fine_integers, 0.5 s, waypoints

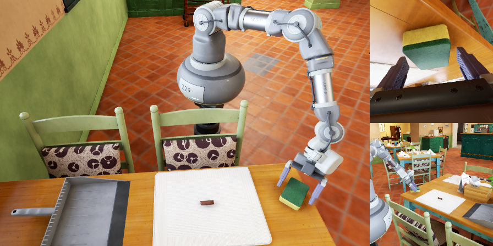R 295 573 32, 58 1 -82, -3 100 0, 94. Camera 844 577 726, -55 -49 -67, -66 75 -2
29494,57296,3249,-380,25278,68,9400

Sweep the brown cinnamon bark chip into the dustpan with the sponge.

29829,57264,2217,-377,25278,76,5400
